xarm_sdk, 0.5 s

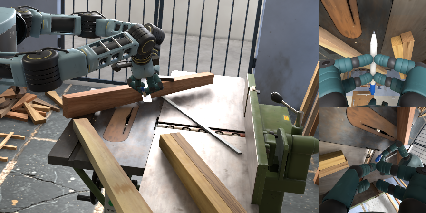R 557 28 217, -1 57 -82, -38 76 53, 0, tips 1 0 132, 19 13 106, -19 13 106, -19 -13 106. L 554 112 139, 0 -57 -82, 100 0 0, 0, tips 19 9 107, 19 -7 107, -19 -8 107, -19 9 108. Camera 744 -1552 818, -7 92 -39, 99 11 8
right.set_servo_cartesian([556.8, 27.9, 216.8, 147.0, 12.4, -161.1])
right.set_gripper_position(0)
right.move_thumb(1.1, 0.1, 132.3)
right.move_index(18.6, 12.7, 105.7)
right.move_middle(-18.6, 12.9, 105.9)
right.move_ring(-18.6, -12.9, 105.9)
left.set_servo_cartesian([553.6, 112.4, 139.0, -179.7, 35.1, 90.4])
left.set_gripper_position(1)
left.move_thumb(18.6, 9.0, 107.4)
left.move_index(18.6, -7.3, 107.4)
left.move_middle(-18.6, -7.6, 107.3)
left.move_ring(-18.6, 8.8, 107.6)

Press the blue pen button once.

right.set_servo_cartesian([556.6, 54.0, 198.1, 147.0, 12.5, -161.1])
right.move_thumb(0.8, 0.1, 132.2)
right.move_index(18.6, 12.9, 105.6)
right.move_middle(-18.6, 12.9, 105.8)
right.move_ring(-18.6, -12.9, 105.8)
left.set_servo_cartesian([553.7, 112.6, 138.9, -179.7, 35.1, 90.4])
left.set_gripper_position(0)
left.move_thumb(18.6, -1.5, 98.5)
left.move_index(18.6, 9.6, 90.4)
left.move_middle(-18.6, 8.4, 91.3)
left.move_ring(-18.6, -8.4, 91.3)
